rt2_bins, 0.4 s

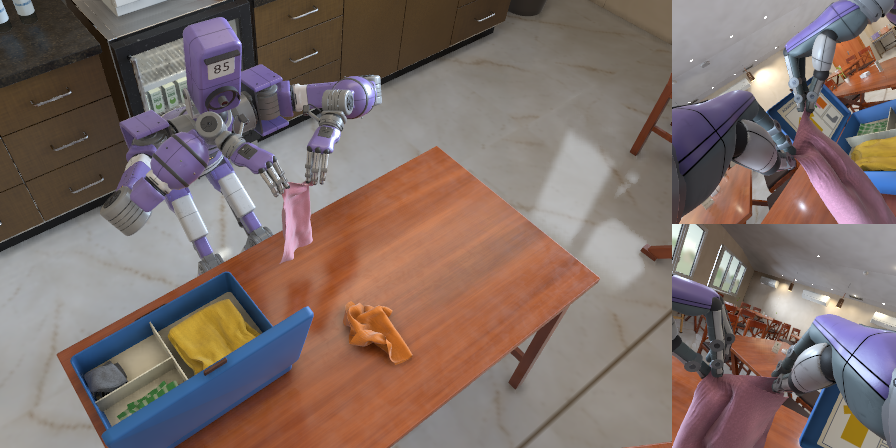R 521 -31 391, 53 28 -80, 81 8 57, 0, tips 15 40 126, 22 51 126, 3 47 126, -13 47 122. L 520 59 362, 37 -47 -80, -50 63 -60, 0, tips 15 -40 125, 22 -52 126, 4 -50 126, -13 -47 122. Base. Camera 1401 -586 1486, -49 41 -77, 61 79 3

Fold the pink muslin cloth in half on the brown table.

0 128 128 133 127 129 126 255 128 128 128 128 128 128 128 128 128 128 128 128 130 124 124 132 130 177 255 128 128 128 128 128 128 128 128 128 128 128 128 128 128 128
